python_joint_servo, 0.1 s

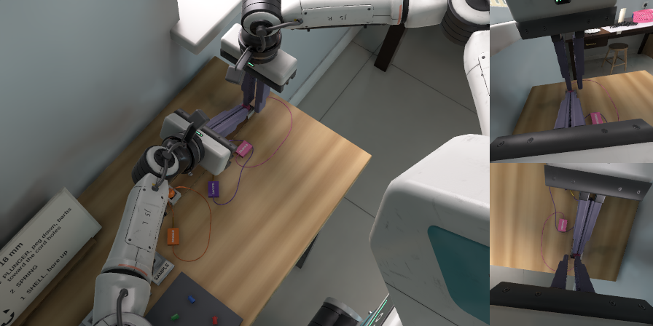R joints 108 44 -114 84 -76 80 -56, 529 -283 41, 1 0 -100, 100 4 1, 16. L joints 85 -4 -109 53 -21 30 -75, 540 -249 26, 4 -87 -50, -100 -4 0, 2. Torso joints 258. Base. Camera 220 162 907, 25 -35 -90, -78 -63 2
right.servo_j([1.885, 0.763, -1.998, 1.467, -1.327, 1.390, -0.978])
right.gripper.move(0.016)
left.servo_j([1.478, -0.067, -1.909, 0.926, -0.366, 0.528, -1.306])
left.gripper.move(0.002)
torso.move(0.258)
base.move(0.000, 0.000, 0.000)

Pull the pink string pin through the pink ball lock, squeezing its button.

right.servo_j([1.875, 0.761, -2.001, 1.461, -1.326, 1.386, -0.983])
left.servo_j([1.481, -0.036, -1.907, 0.957, -0.370, 0.526, -1.310])
left.gripper.move(0.000)
